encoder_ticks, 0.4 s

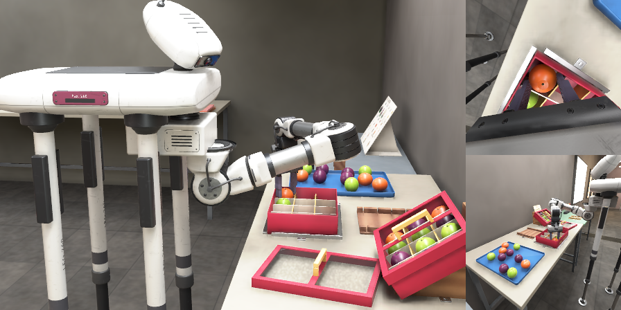R joints -4 107 -87 118 -74 85 -12, 423 386 911, 1 0 -100, 73 69 1, 52. Torso joints 572. Base. Camera 493 -1426 1481, -13 96 -24, 99 13 -1
2000,3262,1057,3387,1202,3013,1914,52,572,0,0,2048

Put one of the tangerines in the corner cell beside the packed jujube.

2001,3261,1055,3387,1200,3011,1918,54,572,0,0,2048
